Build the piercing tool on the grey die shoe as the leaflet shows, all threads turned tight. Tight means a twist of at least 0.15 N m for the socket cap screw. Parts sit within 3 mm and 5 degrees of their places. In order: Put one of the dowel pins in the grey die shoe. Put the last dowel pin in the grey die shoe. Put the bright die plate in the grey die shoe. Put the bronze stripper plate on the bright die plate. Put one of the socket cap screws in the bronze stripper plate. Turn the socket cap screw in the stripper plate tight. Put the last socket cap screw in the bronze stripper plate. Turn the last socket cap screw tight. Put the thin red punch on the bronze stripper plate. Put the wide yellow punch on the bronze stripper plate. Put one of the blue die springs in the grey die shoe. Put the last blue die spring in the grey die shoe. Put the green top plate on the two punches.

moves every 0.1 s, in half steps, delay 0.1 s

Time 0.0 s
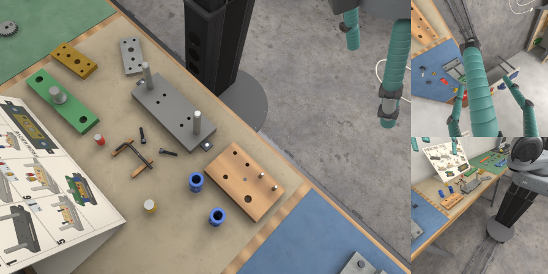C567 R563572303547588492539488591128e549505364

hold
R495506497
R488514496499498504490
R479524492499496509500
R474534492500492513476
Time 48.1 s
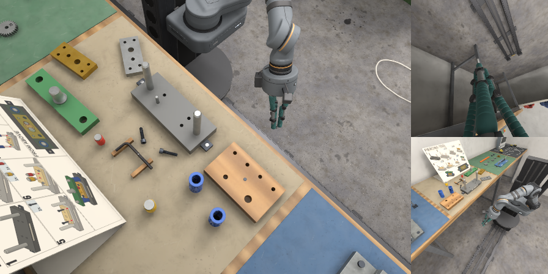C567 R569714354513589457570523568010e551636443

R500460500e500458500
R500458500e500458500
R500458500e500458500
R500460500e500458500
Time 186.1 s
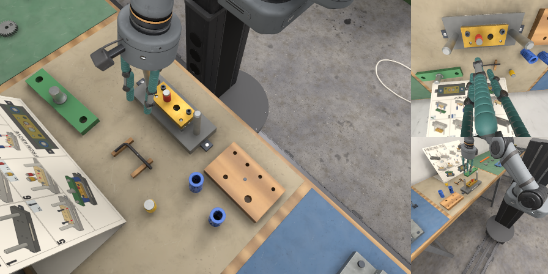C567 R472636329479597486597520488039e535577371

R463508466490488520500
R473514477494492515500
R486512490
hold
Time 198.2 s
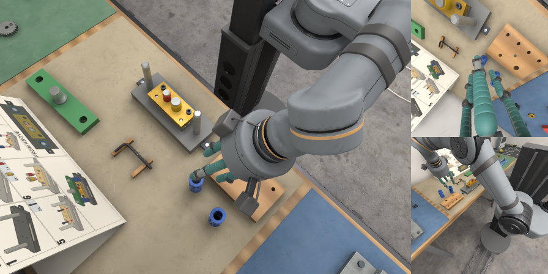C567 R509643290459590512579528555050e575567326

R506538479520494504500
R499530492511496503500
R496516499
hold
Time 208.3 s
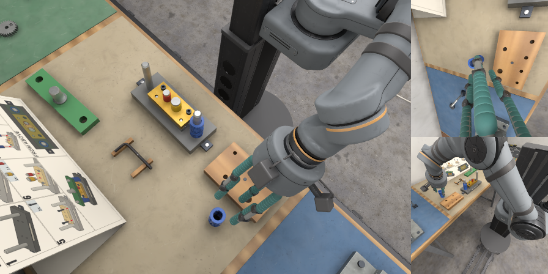C567 R520648276458587476494524597050e585565337

R499504498
hold
hold
R494512496
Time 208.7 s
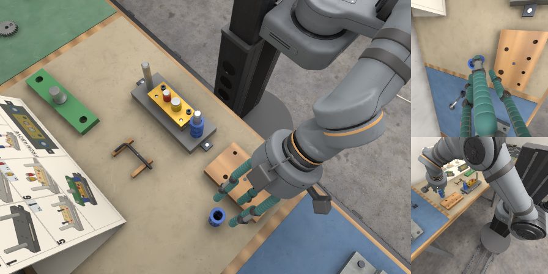C567 R520649275458587475493524597050e585565337

R487526494
R485530492
R487528492500498500500
R489522493
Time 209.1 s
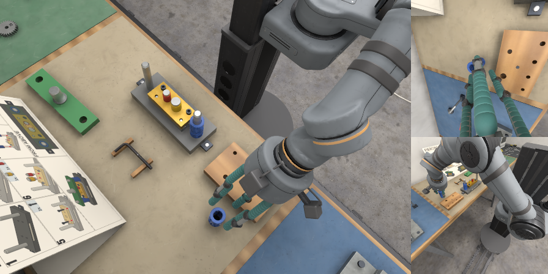C567 R517655274458587475493524597050e582568334

R490518495500500500500
R492510496
R497506499
hold
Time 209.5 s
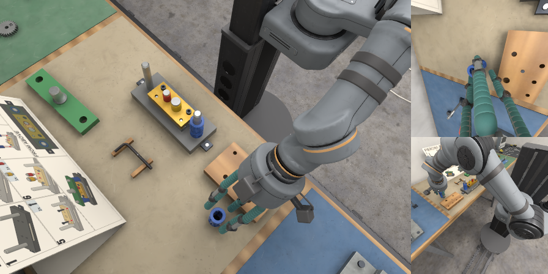C567 R516657273458587475493524597050e580570333

hold
hold
R500500500500500500460
R500500500500500500460
R500500500500500500460
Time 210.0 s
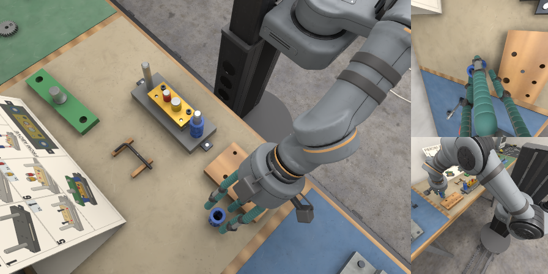C567 R516657273458587475493524597045e580570333

R500500500500500500460
R500500500500500500462
hold
hold
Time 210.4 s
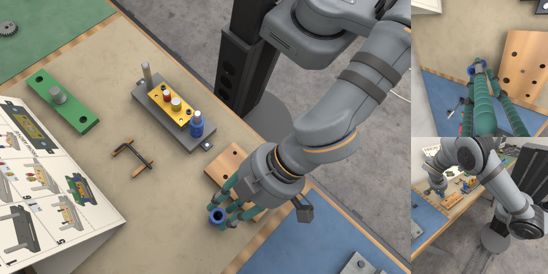C567 R516657273458587475493524597037e580570333

hold
hold
hold
R499482503
R496462506499500498500
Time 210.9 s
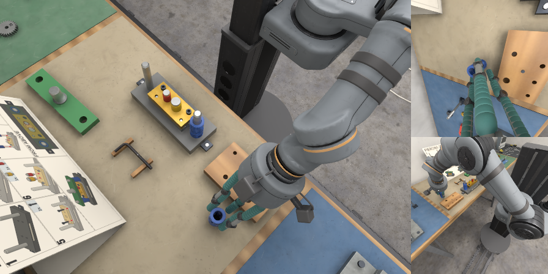C567 R516656273458587475493524597037e581569333

R489444518497500499500
R482436535497502499500
R473434558497502497500
R465436573497502497500
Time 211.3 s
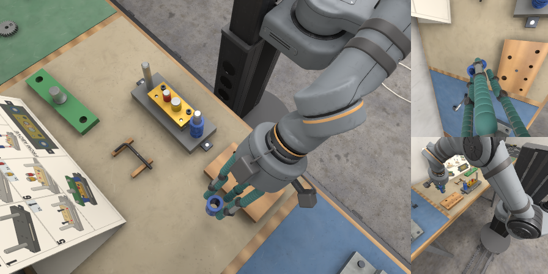C567 R512643280459587474494526596037e581562340

R456442584497504499500
R453450587500504500500
R454456591503506501500
R453460594504506501500
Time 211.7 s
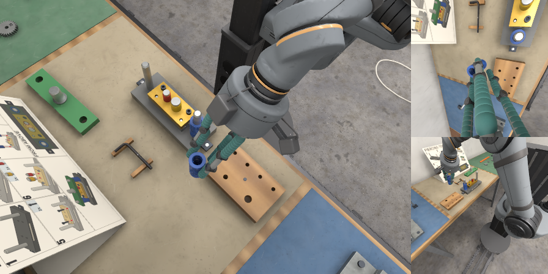C567 R502632299459587474497527596037e580555351

R453464594505506503500
R451466594505506503500
R451470599505506503500
R451474599503506501500e483486518
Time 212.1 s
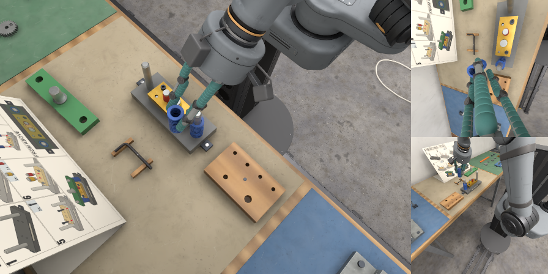C567 R492624320456587479500524597037e578553357

R450478597503506501500e478484511
R451482594503506501500e472488511
R454488589500504500500e468492511
R460492583e463496510
